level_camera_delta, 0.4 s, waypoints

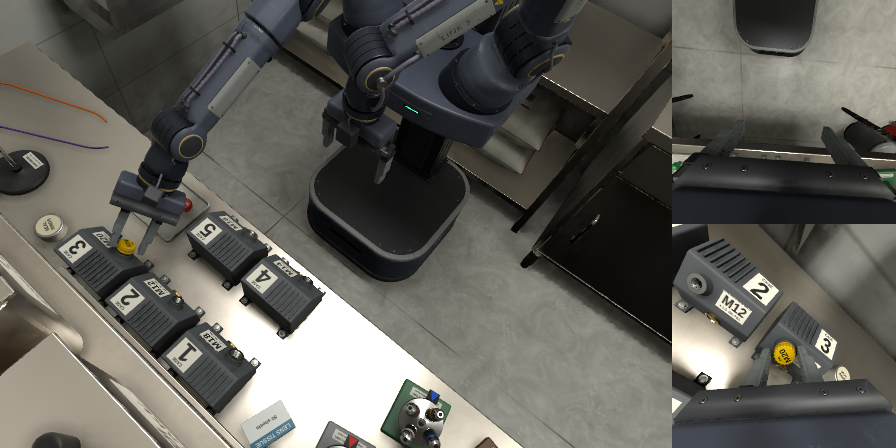R -305 766 375, -45 71 -54, -87 -50 7, 38. L 88 676 520, 0 100 0, 77 0 -64, 110. Camera 840, 7 87 49, 100 -8 0

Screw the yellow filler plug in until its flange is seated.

R499500499551420561500 L500500500500500500500
